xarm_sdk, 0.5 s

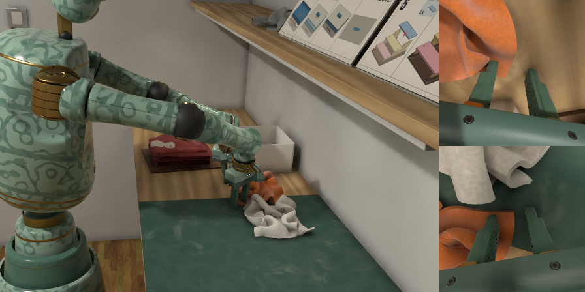R 593 -100 15, 0 12 -99, -84 -53 -7, 33. L 613 80 16, 19 15 -97, -80 60 -7, 35. Base. Camera 219 -1402 693, 21 91 -35, 98 -21 5
right.set_servo_cartesian([593.4, -100.1, 14.6, -176.1, 5.8, -57.4])
right.set_gripper_position(258)
left.set_servo_cartesian([612.8, 80.2, 15.6, -176.1, 13.4, -126.0])
left.set_gripper_position(268)
base.move(0.0, 0.0, 0.0)

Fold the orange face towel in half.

right.set_servo_cartesian([597.2, -98.0, 11.8, -175.2, 6.1, -57.4])
right.set_gripper_position(167)
left.set_servo_cartesian([616.1, 78.0, 13.0, -175.5, 13.0, -126.2])
left.set_gripper_position(168)
base.move(-0.2, -0.2, 0.0)
